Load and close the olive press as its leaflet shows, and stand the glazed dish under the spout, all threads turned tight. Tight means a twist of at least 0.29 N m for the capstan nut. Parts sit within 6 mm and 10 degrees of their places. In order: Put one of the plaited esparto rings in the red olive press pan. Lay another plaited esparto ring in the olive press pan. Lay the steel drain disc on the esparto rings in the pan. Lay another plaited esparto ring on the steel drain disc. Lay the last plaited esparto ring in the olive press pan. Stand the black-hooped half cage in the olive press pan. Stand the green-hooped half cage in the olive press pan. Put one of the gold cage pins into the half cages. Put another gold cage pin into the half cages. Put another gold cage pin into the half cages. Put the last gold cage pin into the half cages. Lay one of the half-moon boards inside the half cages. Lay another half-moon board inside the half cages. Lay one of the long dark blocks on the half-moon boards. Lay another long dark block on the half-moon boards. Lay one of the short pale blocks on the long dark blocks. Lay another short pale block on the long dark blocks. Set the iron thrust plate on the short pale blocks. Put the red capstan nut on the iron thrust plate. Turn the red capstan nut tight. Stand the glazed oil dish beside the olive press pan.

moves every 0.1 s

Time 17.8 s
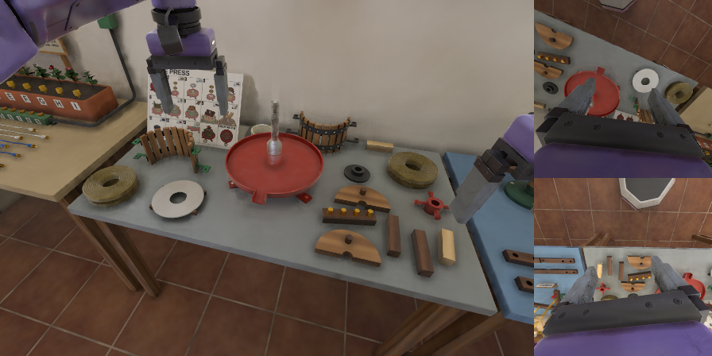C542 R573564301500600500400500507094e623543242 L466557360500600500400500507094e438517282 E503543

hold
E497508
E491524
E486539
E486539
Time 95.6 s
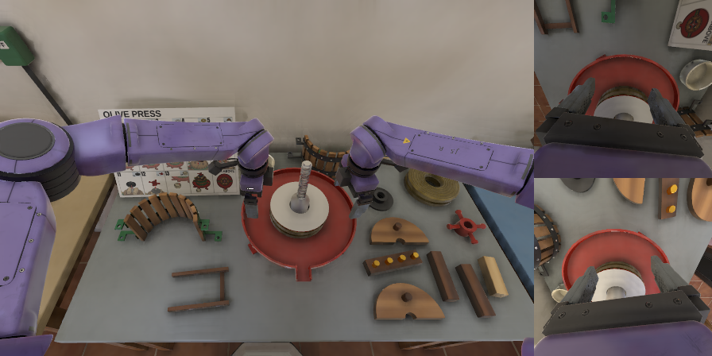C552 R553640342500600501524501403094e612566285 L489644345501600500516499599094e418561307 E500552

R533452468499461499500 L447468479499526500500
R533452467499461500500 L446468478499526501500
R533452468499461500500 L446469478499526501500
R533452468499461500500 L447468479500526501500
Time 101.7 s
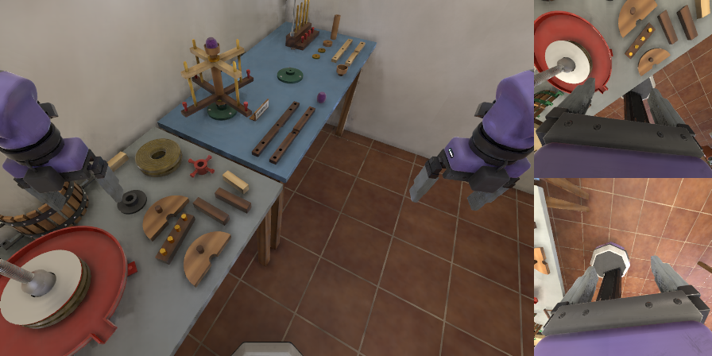C552 R581600315500600500598500482094e630562249 L415600317501600500599499516094e365559251 E500552

hold
B500500500
B504500505
B511500515
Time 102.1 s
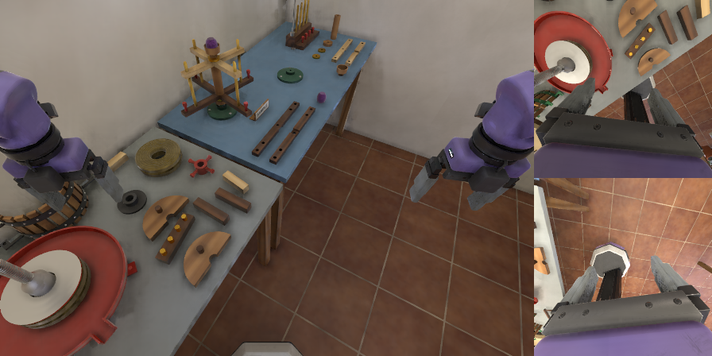C552 R581600315500600500598500482094e629562249 L415600317501600500599499516094e365559251 E500552

B521501529
R499501504 B531501543
R498501505 L498502504 B541502555
B548503565
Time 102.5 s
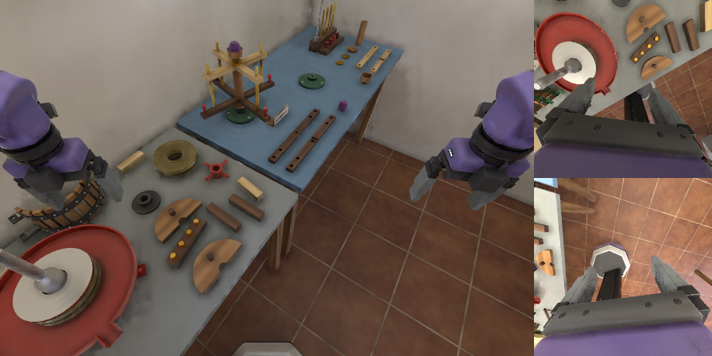C552 R580600315499600500598501482094e629562249 L415600317500600500599500516094e365559251 E500552

L498501501 B554504574
R498500501 B559505579
B562505582
B563505583
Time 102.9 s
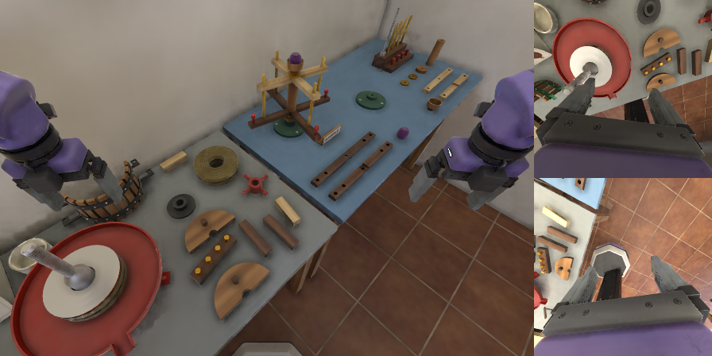C552 R580600315499600500598501482094e629562249 L415600317501600500599500516094e365559251 E500552

B563505581
L499500499 B561505579
B557505574
B552504567
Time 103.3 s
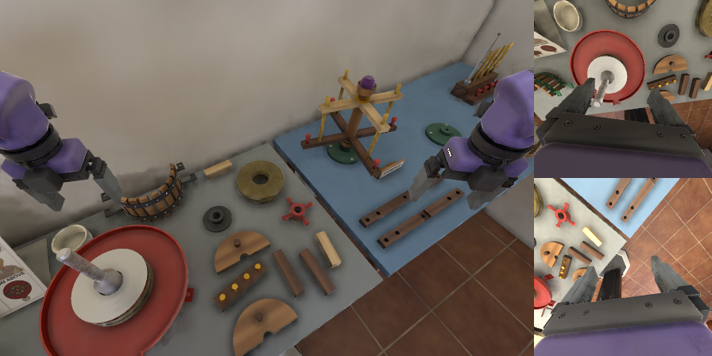C552 R580600315499600500598500482094e629562248 L415600316501600499599500516094e365559250 E500552

B545503556
L500499499 B537502545
R501499497 B528502534
B518501522
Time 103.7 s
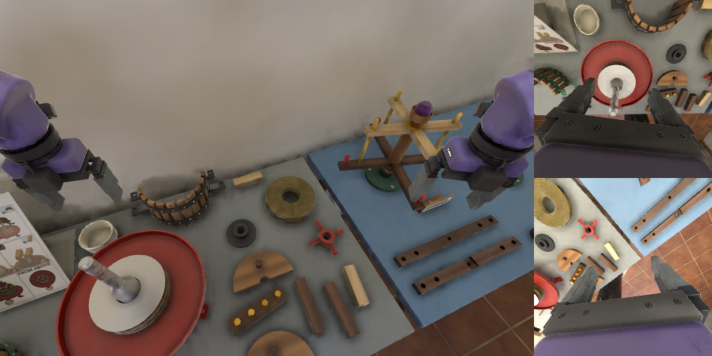C552 R580600315500600500598500482094e630562248 L415600316501600499599499516094e365559250 E500552

L501499498 B508501509
R501499496
hold
hold
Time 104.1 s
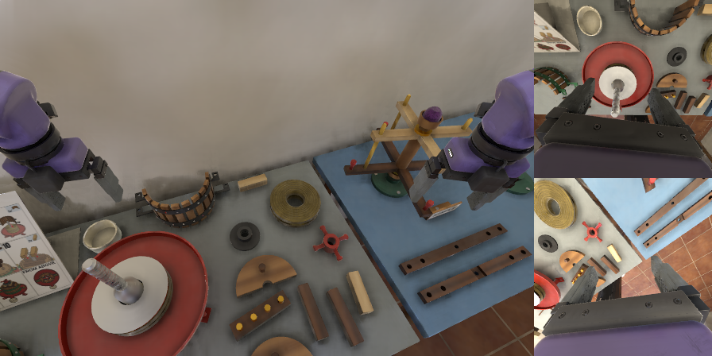C552 R580600315500600500598500482094e630562249 L415600317501600500599499516094e365559251 E500552

hold
L500501502
hold
hold
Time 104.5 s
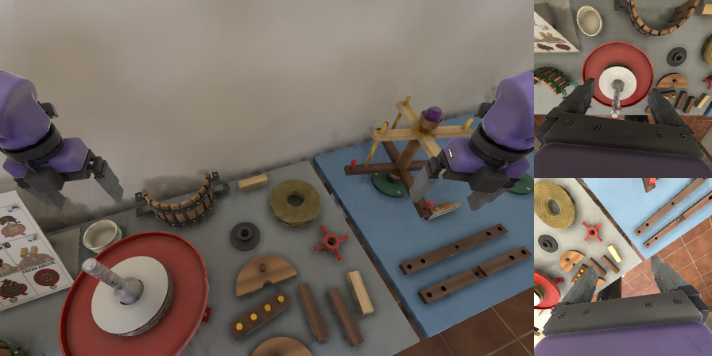C552 R580600315500600500598500482094e630562248 L415600317501600500599499516094e366559250 E500552

hold
R491504502500504500500 L508505504500496500500 B500500500
R480509505500508500500 L517512511500491500500
R466516508500513500500 L530520519500484500500
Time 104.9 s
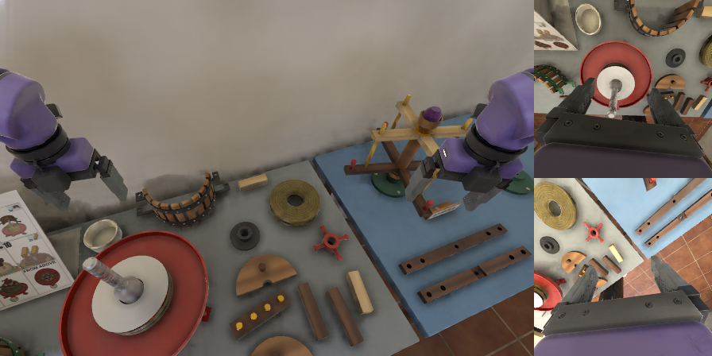C552 R578601316500600500598500478094e629561251 L418602318500600500598500520094e366557253 E500552

R456521510500517500500 L539526525500479500500
R448525512500520500500 L547530528500476500500
R445526513500522501500 L550532529500474500500
R445524518500523501500 L551533529501473499500
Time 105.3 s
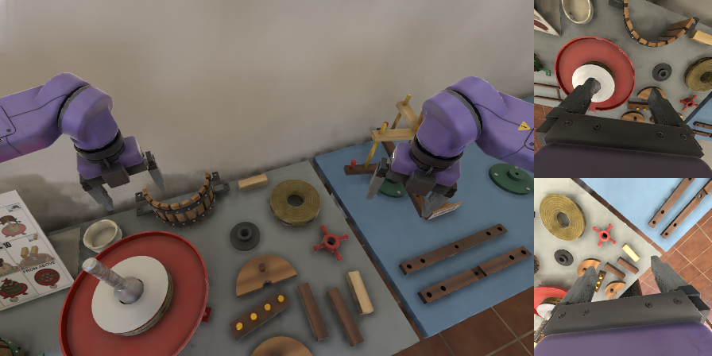C552 R561609319501600499590499457094e623555264 L433611327499600499589501546094e374548268 E500552

R448519525501523501500 L551534530501473499500
R454514535501523501500 L552533530501473499500
R462510543501523501500 L552533530501473499500
R473515547501523501500 L552533530501473499500
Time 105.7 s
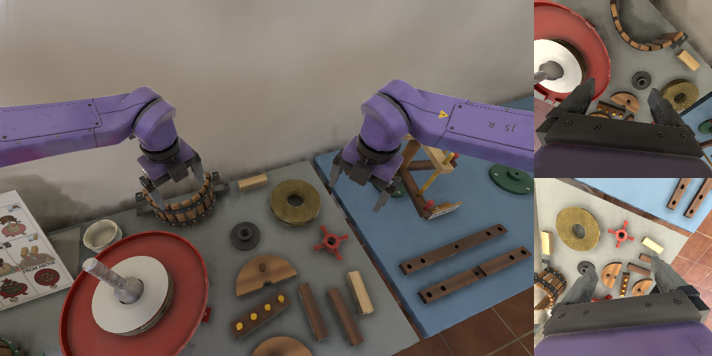C552 R545615330500600499574499433094e612552281 L451623337499600499569501573094e388548286 E500552

R483522548501523501500 L552533530501473499500
R494534545501523501500 L552533530501473499500
R502542543501523501500 L552533530501473499500
R508549541501523500500 L552533530502474500500
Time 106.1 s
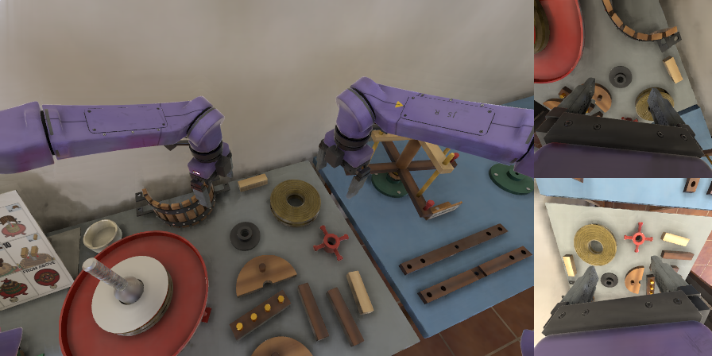C552 R541625346500600499553500415094e603557291 L469635348500600499541501591094e405554300 E500552

R509550541501523500500 L552533530501474500500
R509551541501523500500 L552533530501474500500
R509550540501523500500 L551533529501473499500
R508550536501521500500 L546534527501476500500
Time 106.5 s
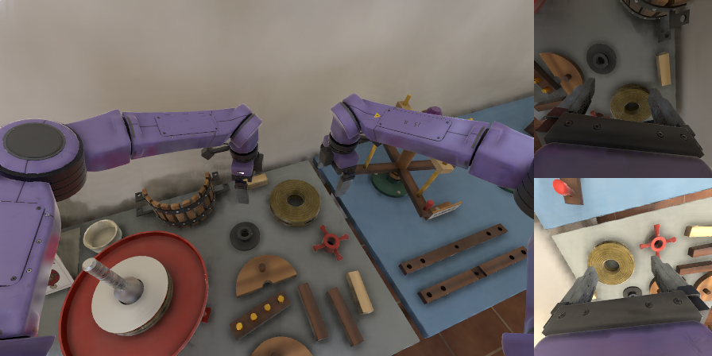C552 R544643361500600499527499404094e595567298 L487647358500600499511501599094e426564308 E500552

R507547531501518500500 L539533523501479500500
R505540521501512500500 L526531515501486500500
R503531511 L514527508502492499500
R501518504 L505518503
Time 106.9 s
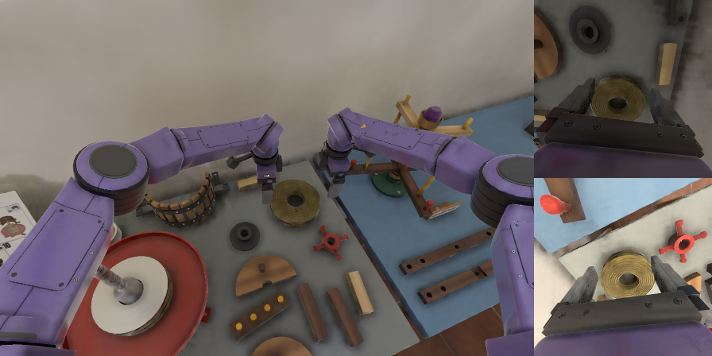C552 R546658369499600499511499401094e587576301 L498658364500600499491501600094e441575309 E500552

hold
hold
R501500500
hold
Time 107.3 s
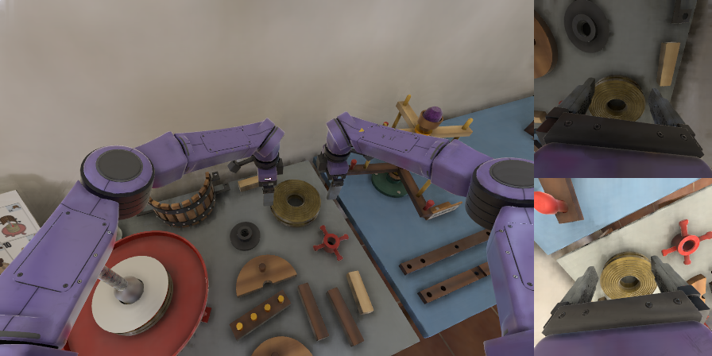C552 R546660369500600500510500401094e587577302 L498660364500600500490500600094e442576309 E500552

hold
hold
R499508500 L501508500
R498518499 L502517500
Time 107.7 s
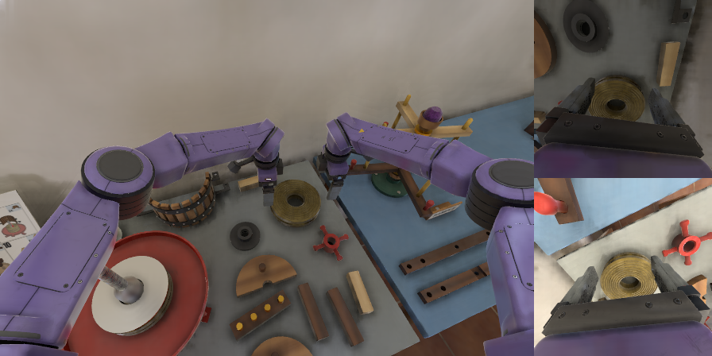C552 R546661369500600500510500401094e587577302 L499662365501600500490500600094e442577309 E500552

R498527499 L504527500
R497530500 L504530501
R498527500 L504528501
R498523500 L502522500
